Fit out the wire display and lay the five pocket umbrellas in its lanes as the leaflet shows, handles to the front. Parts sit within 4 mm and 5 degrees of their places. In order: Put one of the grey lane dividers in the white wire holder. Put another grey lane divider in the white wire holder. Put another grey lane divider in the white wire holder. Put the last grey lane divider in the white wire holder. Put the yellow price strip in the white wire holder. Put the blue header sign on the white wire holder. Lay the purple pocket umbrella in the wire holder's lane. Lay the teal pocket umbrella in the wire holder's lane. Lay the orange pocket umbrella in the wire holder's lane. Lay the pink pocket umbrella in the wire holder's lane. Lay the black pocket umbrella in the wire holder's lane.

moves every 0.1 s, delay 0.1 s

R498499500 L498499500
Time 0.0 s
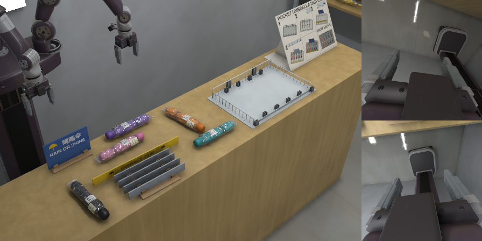C539 R354784616499600500428500430094e313671629 L432791722500600499428499430094e391679715

R499496500 L498496500
R499489500e500491500 L499489500e500491500
R498482500e500482500 L499481500e500482500
R498477500e500478500 L498476500e500478500
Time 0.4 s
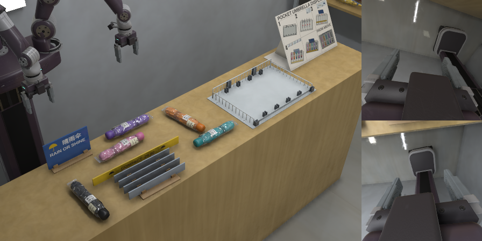C539 R354781616499600500428500430094e313670630 L433788722500600499428499430094e390677715

R498477500e499479500 L498477500e500479500
R499481500e502481500 L498481500e502481500
R498490500e504488499 L498490500e503489501
hold
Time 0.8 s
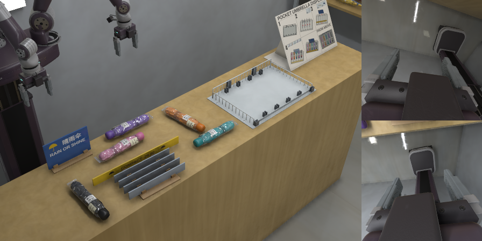C539 R354773616499600500428500430094e313661630 L432779722500600499428499430094e390668715

hold
hold
hold
hold
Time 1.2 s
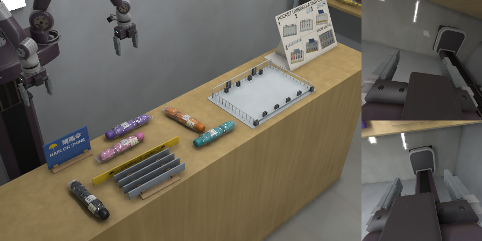C539 R354773616499600500428499430094e314660629 L432780722500600499428499430094e391667715

B499502497
B498506491
B497511483
B495517475
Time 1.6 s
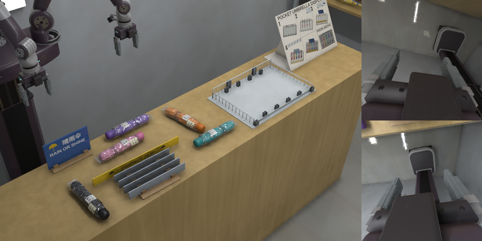C539 R353773617499600500427500432094e313660630 L433779720500600499427499432094e392667715

B493523468
R500499502 B492529460
B492533453
B490537446
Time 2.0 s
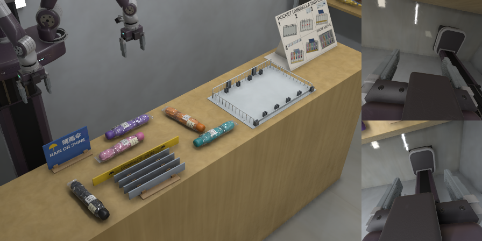C539 R351773621499600500420500440094e313660638 L442779716500600499420499440094e399667715

B489541440
B489545435
B488549430
B487552427
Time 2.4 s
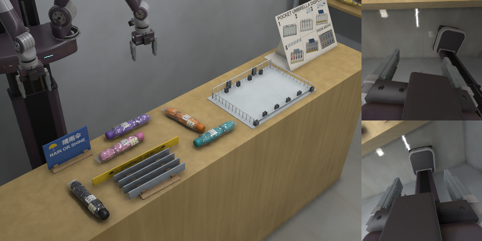C539 R349773629499600501410500455094e315660651 L456779705500600500410499456094e413667712

B487555422
B487556419
B487557418
B486558417
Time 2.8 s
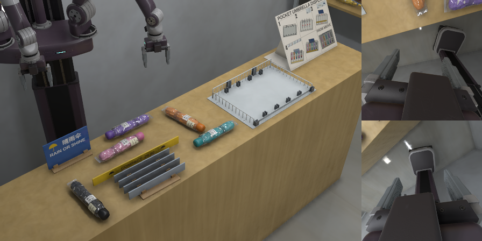C539 R348772639499600501403500478094e320660669 L471779688499600500402499478094e430667705

B486559416
B487557418
B487557419
B487555422
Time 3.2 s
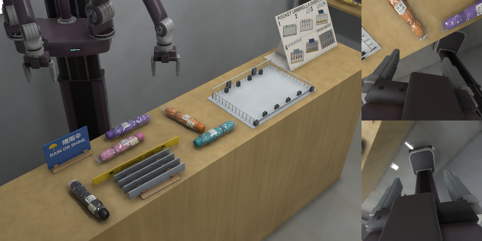C539 R351772650500600501400500503094e330660685 L481779666499600500400499503094e446667693

B487552425
B488549429
B489547433
B489544438
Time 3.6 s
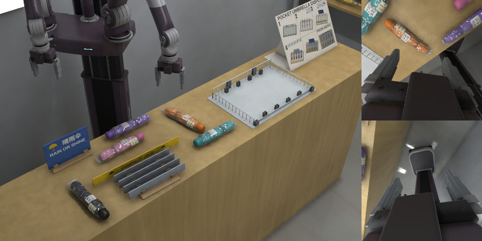C539 R355772658500600501403499525094e343660698 L486779646499600500403499525094e457667679

B490539444
B491535450
B492530457
B493525464
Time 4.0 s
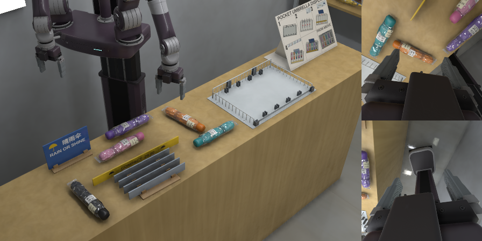C539 R359773664500600501409499540094e354660705 L486780630499600500409499541094e463667667

B494520471
B496514479
B497508487
hold
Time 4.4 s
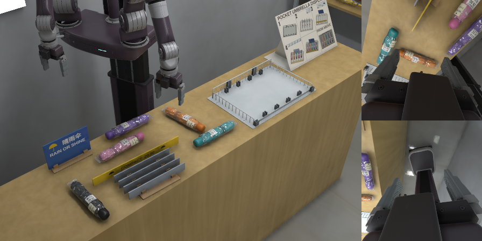C539 R361773666500600501412499548094e361660708 L485780622499600500412499548094e466667660

hold
hold
hold
hold
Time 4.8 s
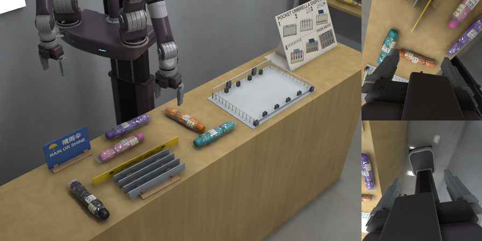C539 R360773667500600501412500548094e361660709 L484779622499600500412499548094e466667660

hold
hold
hold
L498499500500501500460
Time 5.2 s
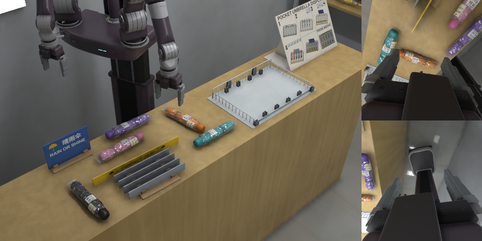C539 R361773666500600501412499548094e362660708 L485780622499600500412499548094e466667660

L495502490500504500460
L492506477500508500460
L488510462500513499489
L485513451499517499500
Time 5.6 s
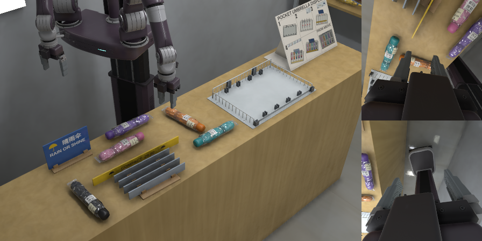C539 R361773667500600501412500548094e361660708 L482781615499600501417499555044e466669656

L483513448499518500500
L483512452499517500500
L486509462499514500500
L491506474499510500500
